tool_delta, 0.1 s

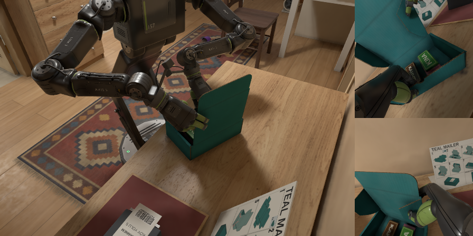R 58 564 628, 57 70 42, 57 3 -82, 18, tips 14 31 123, 23 64 124, 6 64 124, -10 42 60, -22 40 54. L 69 699 826, 0 100 -2, -57 1 82, 0, tips 13 -40 124, 22 -52 126, 3 -52 124, -10 -43 56, -22 -42 51. Base. Camera 752, -2 67 75, 100 3 0

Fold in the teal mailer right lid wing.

R493500495500500500530t502476501i501517501m500517502r500500501l501498503 L499502508499499500501t500503500i501497500m498497500r500500500l501501500 B500500500
